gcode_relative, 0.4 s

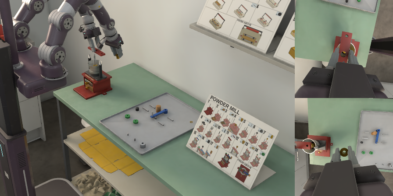R 506 -95 1159, 34 9 -94, 26 -97 0, 26. L 504 125 1108, 0 -41 -91, -100 -1 1, 32. Base. Camera -807 -1987 2276, 53 66 -52, 78 -63 0

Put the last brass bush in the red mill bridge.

T1 G91 G1 X-0.5 Y-0.1 Z0.2 A0.0 B0.0 C0.0 S16.3
T2 G91 G1 X-14.6 Y-0.9 Z-22.9 A0.0 B0.0 C0.0 S0.0
